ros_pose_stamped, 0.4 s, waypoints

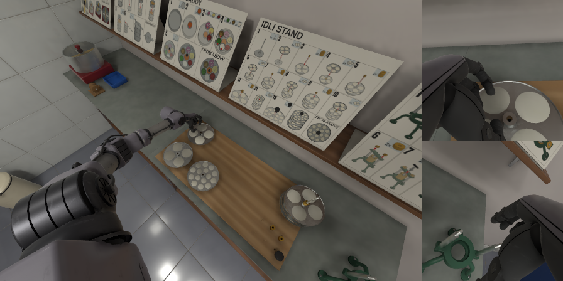R 523 -318 283, 0 -13 -99, 99 -11 1, 96, tips 15 -12 123, 26 105 124, 5 106 125, -16 106 122, -40 102 103. L 466 607 68, 22 -40 -89, -80 -59 7, 21, tips 15 -21 108, 23 -71 110, 5 -43 74, -11 -40 66, -27 -38 59. Base. Head 56 57. Camera 199 58 850, 30 46 -84, 83 -55 0
right_pose: {position: {x: 0.5229, y: -0.3175, z: 0.2831}, orientation: {x: 0.745, y: 0.664, z: -0.042, w: 0.046}}
right_gripper: {position: 0.0960}
right_thumb: {thumb_x: 0.0150, thumb_y: -0.0121, thumb_z: 0.1231}
right_index: {index_x: 0.0259, index_y: 0.1054, index_z: 0.1244}
right_middle: {middle_x: 0.0050, middle_y: 0.1063, middle_z: 0.1253}
right_ring: {ring_x: -0.0161, ring_y: 0.1062, ring_z: 0.1217}
right_little: {little_x: -0.0397, little_y: 0.1020, little_z: 0.1032}
left_pose: {position: {x: 0.4664, y: 0.6067, z: 0.0681}, orientation: {x: 0.872, y: -0.429, z: 0.194, w: 0.137}}
left_gripper: {position: 0.0214}
left_thumb: {thumb_x: 0.0151, thumb_y: -0.0210, thumb_z: 0.1081}
left_index: {index_x: 0.0231, index_y: -0.0714, index_z: 0.1098}
left_middle: {middle_x: 0.0050, middle_y: -0.0433, middle_z: 0.0741}
left_ring: {ring_x: -0.0113, ring_y: -0.0403, ring_z: 0.0661}
left_little: {little_x: -0.0271, little_y: -0.0376, little_z: 0.0592}
base: {forward: 0.0000, left: 0.0000, turn_left: 0.000}
head: {pan: 0.984, tilt: 0.992}

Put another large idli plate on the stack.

right_thumb: {thumb_x: 0.0150, thumb_y: -0.0120, thumb_z: 0.1231}
left_pose: {position: {x: 0.4711, y: 0.5940, z: 0.0473}, orientation: {x: 0.872, y: -0.429, z: 0.194, w: 0.137}}
left_gripper: {position: 0.0211}
left_thumb: {thumb_x: 0.0151, thumb_y: -0.0208, thumb_z: 0.1081}
left_index: {index_x: 0.0226, index_y: -0.0713, index_z: 0.1097}
left_middle: {middle_x: 0.0050, middle_y: -0.0433, middle_z: 0.0742}
left_ring: {ring_x: -0.0114, ring_y: -0.0403, ring_z: 0.0662}
left_little: {little_x: -0.0273, little_y: -0.0372, little_z: 0.0589}
base: {forward: 0.0000, left: 0.0005, turn_left: 0.000}
